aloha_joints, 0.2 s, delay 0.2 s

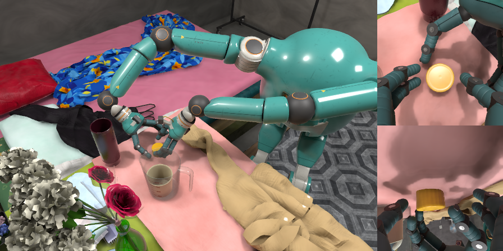R joints 99 98 -104 70 -17 83 -29, 446 -447 34, -7 75 -66, -100 -2 8, 100, tips 0 -59 145, 12 58 147, -12 58 146. L joints 130 -18 -86 36 -97 46 -60, 460 -423 50, 31 -53 -79, -85 -53 3, 60, tips 0 40 145, 12 -38 146, -12 -38 146. Torso joints 338. Camera 1004 -11 835, -62 -33 -71, -46 89 -1
[2.270, -0.308, -1.504, 0.622, -1.694, 0.802, -1.046, 0.48, 0.000, 0.040, 0.145, 0.012, -0.038, 0.146, -0.012, -0.038, 0.146, 1.733, 1.719, -1.814, 1.228, -0.303, 1.450, -0.501, 0.79, 0.000, -0.059, 0.145, 0.012, 0.058, 0.147, -0.012, 0.058, 0.146, 0.338]

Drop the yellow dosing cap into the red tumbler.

[2.243, -0.326, -1.519, 0.597, -1.702, 0.782, -1.054, 0.48, 0.000, 0.040, 0.145, 0.012, -0.038, 0.146, -0.012, -0.038, 0.146, 1.701, 1.701, -1.817, 1.238, -0.289, 1.410, -0.520, 0.79, 0.000, -0.059, 0.145, 0.012, 0.058, 0.146, -0.012, 0.058, 0.146, 0.338]
